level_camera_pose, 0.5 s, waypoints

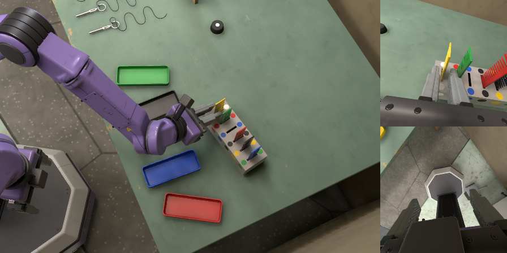R -315 882 173, 0 100 0, -14 0 -99, 94. L 69 1013 392, 71 50 49, 57 0 -82, 19. Camera 1098, 1 94 33, 100 -1 0
R421720293500600500486500401094 L517753348571550549557500418019

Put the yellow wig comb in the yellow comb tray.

L518753348572550549557500417000
